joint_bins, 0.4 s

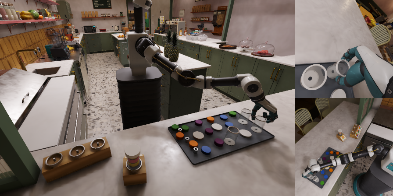R joints 48 40 46 27 -63 -2, 555 -637 81, 0 0 -100, 90 -43 0, 49, tips 15 14 125, 23 78 126, 6 78 125, -10 40 66, -21 39 60. Torso joints 429. Base. Camera -144 -1169 580, 14 86 -48, 99 -17 -2

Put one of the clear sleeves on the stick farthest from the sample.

128 128 128 128 128 128 81 128 137 127 128 124 127 128 125 127 128 128 126 128 128 126 128 128 128 128
